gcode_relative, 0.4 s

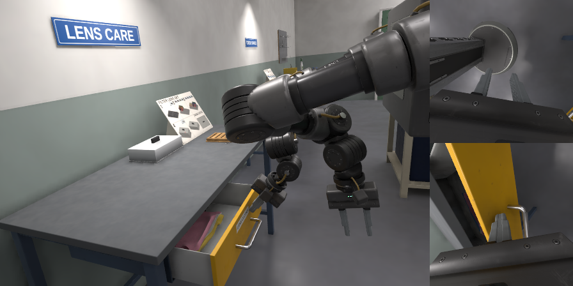R 526 -50 780, 62 -2 -78, -78 1 -62, 0. L 208 109 844, -17 0 -99, 98 -2 -17, 39. Base. Camera 268 806 1288, 39 -88 -28, -92 -38 -10

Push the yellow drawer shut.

T1 G91 G1 X43.9 Y-0.1 Z-0.8 A0.0 B-3.3 C0.1 S0.0
